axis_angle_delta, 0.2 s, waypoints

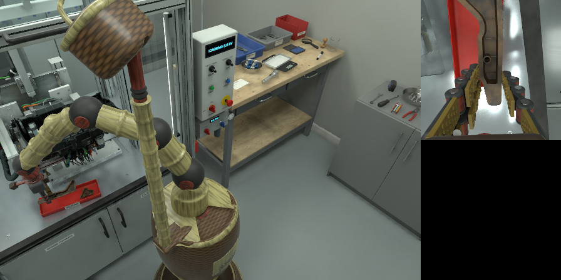R 576 398 832, 20 -7 -98, -94 28 -21, 31. Base. Camera -551 527 1973, 50 -55 -67, -73 -68 2

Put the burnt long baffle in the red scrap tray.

position: 2.5 -0.4 -3.6; rotation: 0.06 -0.86 -0.50 2.0; gripper: 2.5
